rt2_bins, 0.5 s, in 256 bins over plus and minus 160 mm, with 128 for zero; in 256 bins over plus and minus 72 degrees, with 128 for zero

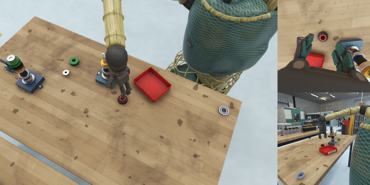R 680 155 120, 0 0 -100, 28 -96 0, 68. Camera 805 639 966, -20 -44 -87, -92 39 1

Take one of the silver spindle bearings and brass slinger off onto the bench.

0 134 89 216 128 128 128 100
